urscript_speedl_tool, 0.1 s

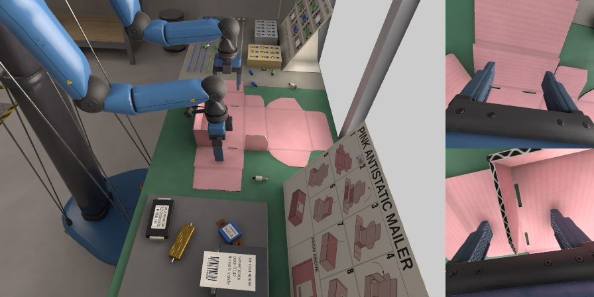R 2 715 697, 10 100 -1, 6 0 100, 94. L 25 680 990, 0 100 -1, 100 0 -7, 76. Base. Camera 731, 1 72 69, 100 -1 0

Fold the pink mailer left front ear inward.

speedl(in_tool([0.005, 0.002, 0.035, 0.00, 0.00, 0.00]), a=5) # right
rq_move(0) # right
speedl(in_tool([0.105, -0.222, 0.000, 0.00, 0.00, 0.00]), a=5) # left
rq_move(49) # left
set_base([0.000, 0.000, 0.00])
